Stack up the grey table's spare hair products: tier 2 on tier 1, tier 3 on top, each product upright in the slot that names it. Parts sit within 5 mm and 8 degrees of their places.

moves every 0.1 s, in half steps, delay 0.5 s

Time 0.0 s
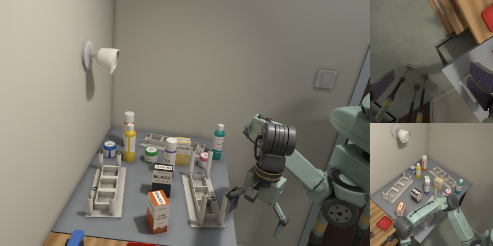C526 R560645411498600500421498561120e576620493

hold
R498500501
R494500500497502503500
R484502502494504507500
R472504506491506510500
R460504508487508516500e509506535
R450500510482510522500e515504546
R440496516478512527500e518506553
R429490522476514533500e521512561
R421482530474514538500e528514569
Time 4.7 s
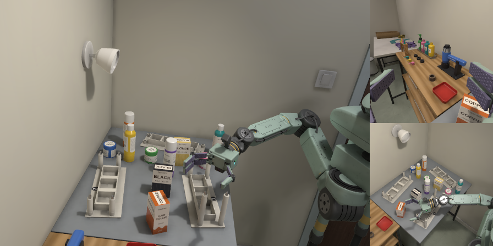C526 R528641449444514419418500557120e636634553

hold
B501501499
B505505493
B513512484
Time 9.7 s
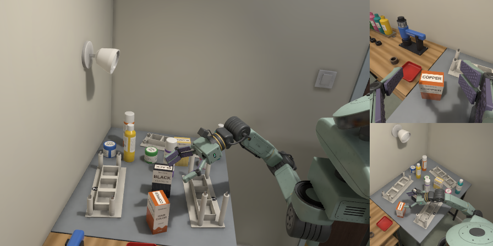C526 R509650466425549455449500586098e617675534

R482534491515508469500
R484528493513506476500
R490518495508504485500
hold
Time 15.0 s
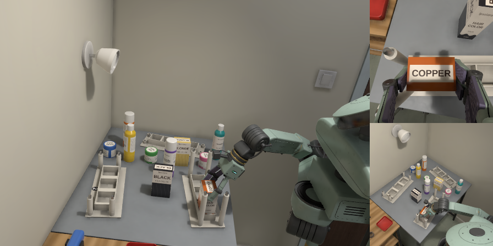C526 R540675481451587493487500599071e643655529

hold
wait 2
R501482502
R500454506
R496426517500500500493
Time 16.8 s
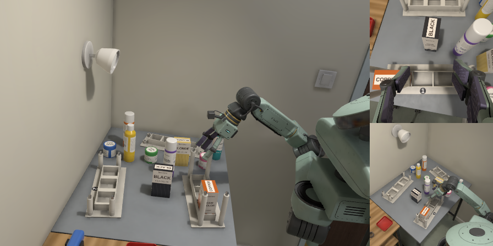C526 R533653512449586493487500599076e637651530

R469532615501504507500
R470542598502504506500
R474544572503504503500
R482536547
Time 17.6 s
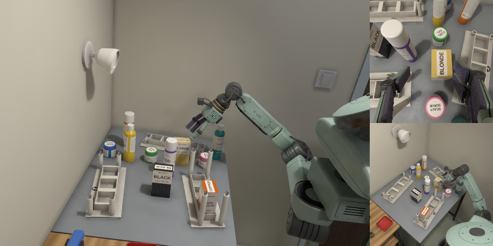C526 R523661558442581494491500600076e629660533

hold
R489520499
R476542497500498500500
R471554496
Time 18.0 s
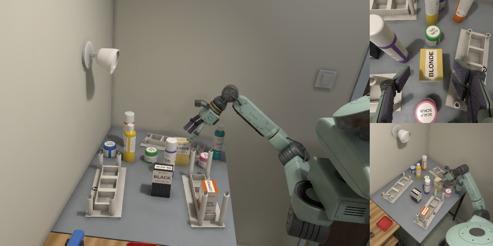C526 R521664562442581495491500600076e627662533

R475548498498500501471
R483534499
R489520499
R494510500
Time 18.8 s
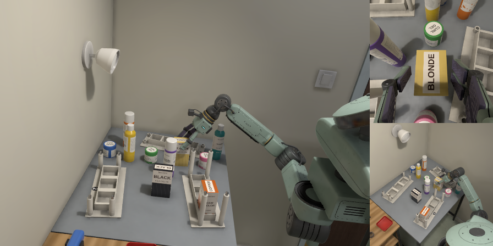C526 R515676562441581494491500600065e624668534

hold
R500470500500504500500
R500438500500510500500
R502406499502522499500
R503394497500532500500
R503386495501538502500
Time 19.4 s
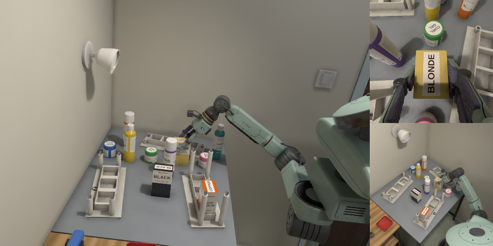C526 R514676562441581494491500600049e624669534

R506390492501540502500
R508392488500540500500
R511394483500540500500
R517394467500540500500
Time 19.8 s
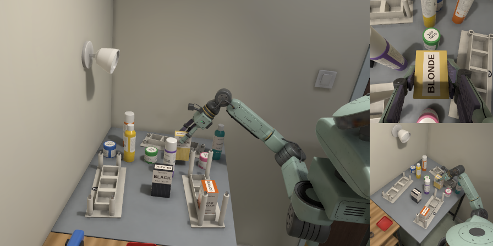C526 R514663562442581501502500600049e623657533

R524402454500540500500
R532418436500538500500e496452480
R539440425500538500500e483488496
R542466413500540500500e484502503
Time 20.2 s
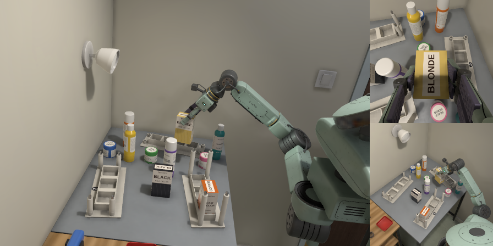C526 R516641560444581517530500595049e622640530

R542492407500540500500e490500501
R541522406500540500500e494504502
R537548417500538500500
R528574434497538500500
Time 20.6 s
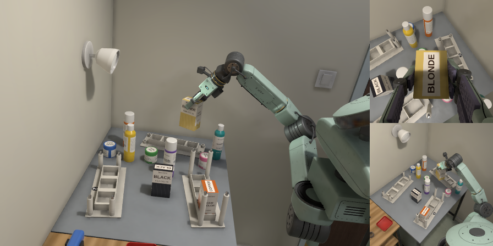C526 R520624551450581531552500585049e622629525

R521592451497538500500
R513604468499538498500
R509610482499540498500e501502502
R505610490497540500500e494502502
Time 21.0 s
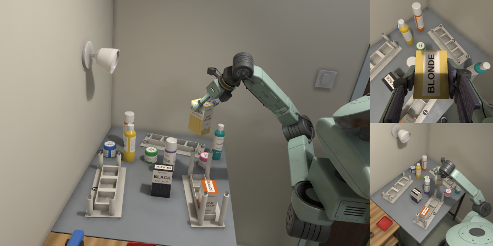C526 R530622530462580546577500564049e620629526

R505606496497538500500
R502590499497530500500
R502572499499524498500
R502540499499514498500
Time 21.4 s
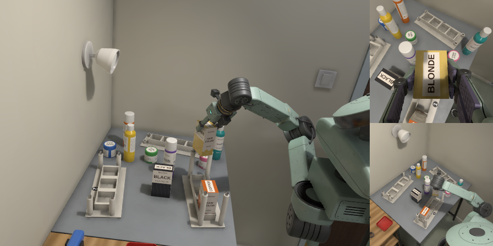C526 R534638522473580554590500544049e621630526

R502512499
hold
hold
hold
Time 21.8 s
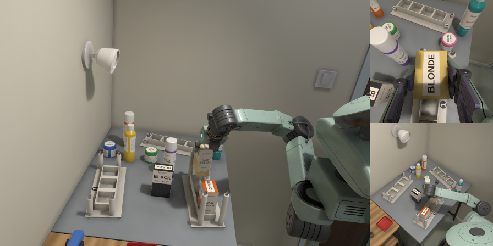C526 R534659521488580558598500519049e619631527

hold
R500512500e507492496
R498528501e507494496
R498540501e507500499
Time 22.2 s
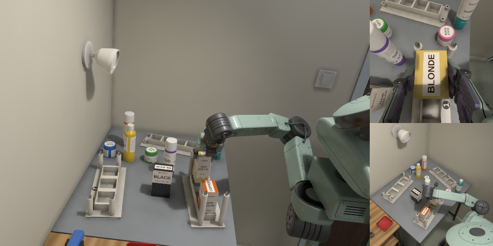C526 R535665521492581558599500513049e617632527

R500544500e507500499
R502536499e507498499
R502524499
hold
hold
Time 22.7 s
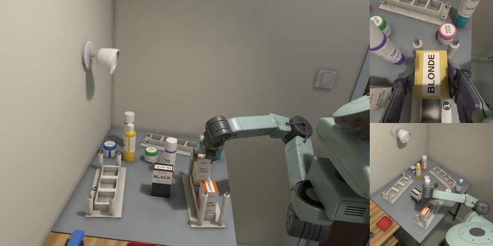C526 R535669521492581559599500513049e618631527

hold
R500500500500500500512
hold
hold
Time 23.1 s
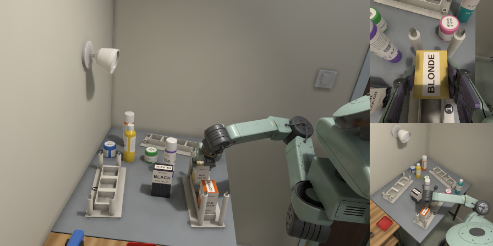C526 R535675521492581559599500513049e619632527

hold
hold
hold
R500484500500498500500
R499456498500496500500e498502501
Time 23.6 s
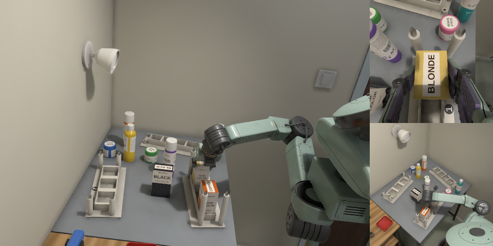C526 R535675521492581559599500513054e619632527

R500436497500486500515e506502500
R499432496497472500500
R498436494497464500500
R495438491497460500500
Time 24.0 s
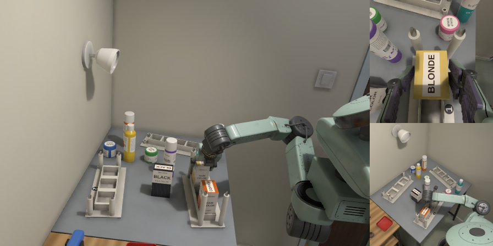C526 R535674521492581558599500514061e619631527

R493446482499460498500
R488454471499460498500
R482472460499460498500e511486491
R474488451496460498500e505488493
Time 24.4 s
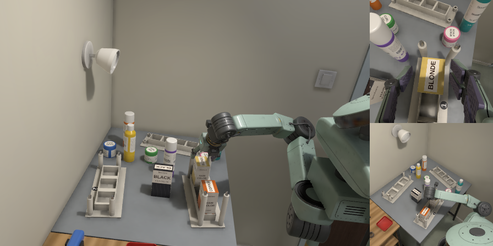C526 R534661520482582555595500530075e623632527

R470500449497460497500e490504503
R460508450497458497500e475520513
R453508463499458498500
R447502477497458500500
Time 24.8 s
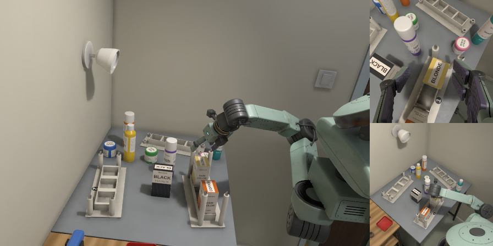C526 R532652514468583547583500556076e626632526

R441498492496458498500
R439498502497460497500
R440504506499460498500
R448516507499460498500
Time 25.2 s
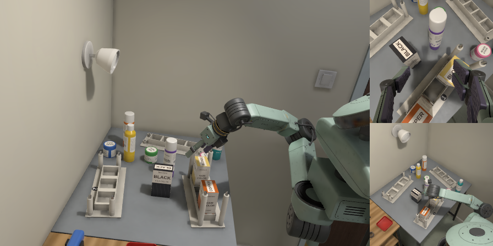C526 R524652505458584535563499578076e621634528

R454532507499458498500
R467546504500460497500
R476548499502464499500
R484542500500470500500
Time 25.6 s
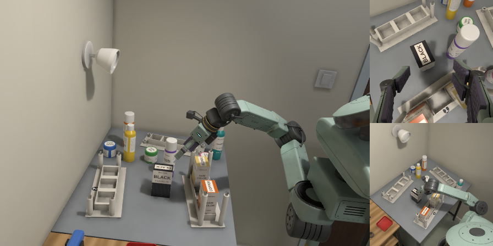C526 R514652504453585522541500591076e615638530

R490530501500480500500
hold
R499504498
R502500499500500500500
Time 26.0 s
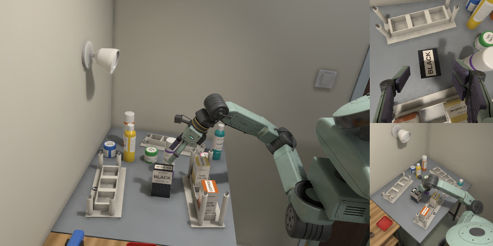C526 R505659505450586506513500599076e609647532

R500500500
hold
R494512500
R487534500
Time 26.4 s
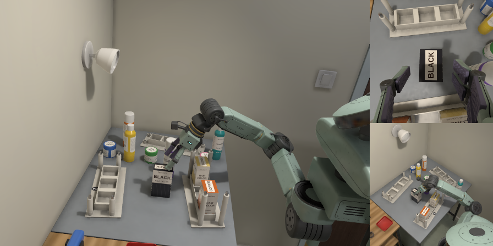C526 R503664505450587501501500600076e608654533

R480550501
R480552501
R483542499500502500471
R489528499
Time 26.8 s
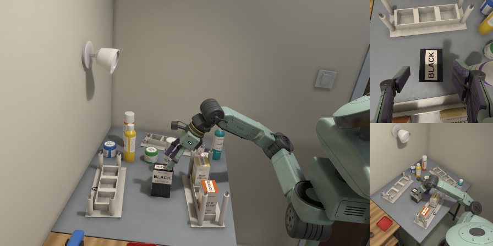C526 R503665505450587501501500600076e608654533

R494514500500500500500
hold
hold
hold
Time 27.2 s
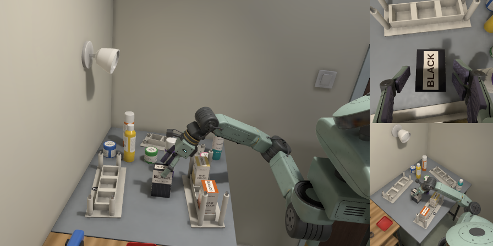C526 R499675505450587501501500600076e607659534

hold
hold
hold
R498496501
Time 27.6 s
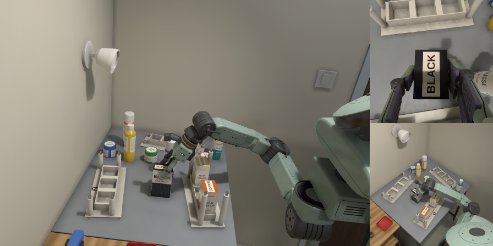C526 R498677505450587501501500600051e606660534

R498484501e497488500
R500466500e497472500
R502450499e497456500
R502448499e500450500
R500450500e500450500
R501450502e500452500
R501452502e500454500
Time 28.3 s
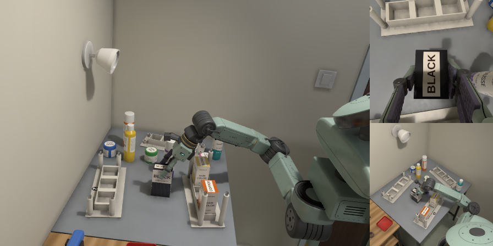C526 R498675505450587501501500600049e606657534

R500458500e501456502
R500472500e503464500
R500488500
hold
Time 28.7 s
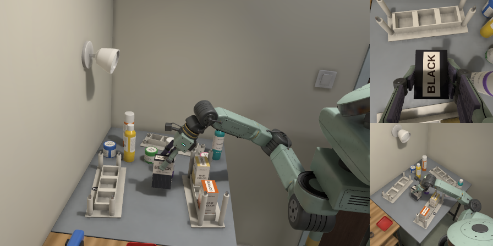C526 R498664505450587501501500600049e606647534

hold
hold
hold
R502470499500506500500
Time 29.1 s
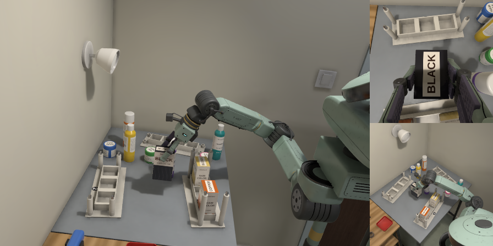C526 R498657505450587501501500600049e606640534

R503442500500512500500
R503424500500524500500
R506424500500534500500
R509424498500540500500
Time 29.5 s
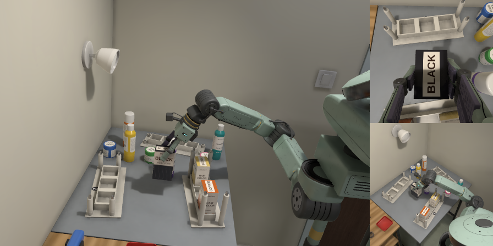C526 R498657505450587501501500600049e606640534

R515422496500540500500
R525430492500540500500
R537436488500540500500
R551452480500540500500
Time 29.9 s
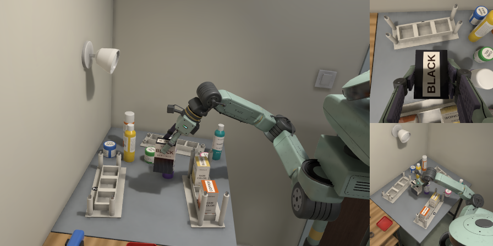C526 R499645505451587506513500599049e604629532

R565470474500540500500e521458485
R573488478500542500500e520478493
R575498484500540500500e514494498
R577504492500540500500e515506503
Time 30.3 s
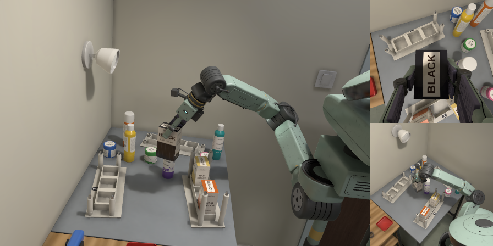C526 R502632504454587518537500593049e603618529

R577508501500540500500e519508505
R570522509499540498500
R563538512499540498500
R547558510500542497500
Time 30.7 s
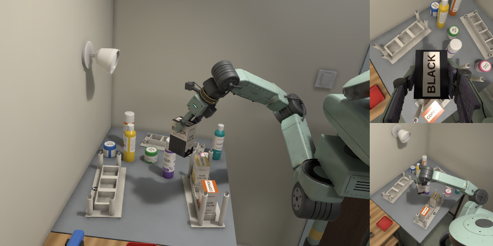C526 R514625500461587531562500578049e607609526

R532568507500542497500
R518574503499540498500
R510578502499538498500e483508504
R506588500500532500500e481512505
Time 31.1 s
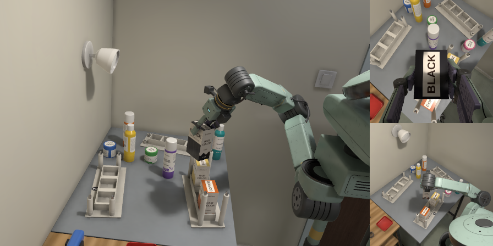C526 R531628500472586542584501554049e614610526

R503596500500522500500
R504592499500512500500
R502572499
R500540497
